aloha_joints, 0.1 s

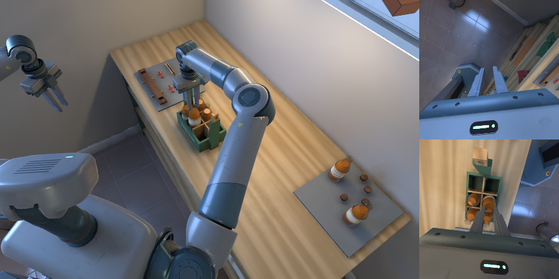R joints 108 6 -109 71 -67 82 8, 674 21 202, -2 -3 -100, -79 61 0, 24. L joints 101 80 -79 118 -78 108 -50, 443 480 259, 0 0 -100, 100 0 0, 24. Torso joints 726. Base. Camera 12 -298 1034, 52 19 -83, 35 -94 0
[1.759, 1.396, -1.373, 2.052, -1.361, 1.889, -0.874, 0.19, 1.885, 0.099, -1.896, 1.236, -1.174, 1.438, 0.137, 0.19, 0.726, 0.000, 0.000, 0.000]

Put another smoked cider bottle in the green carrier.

[1.759, 1.397, -1.373, 2.053, -1.361, 1.888, -0.874, 0.19, 1.844, 0.100, -1.915, 1.253, -1.206, 1.396, 0.151, 0.00, 0.727, 0.000, 0.000, 0.000]
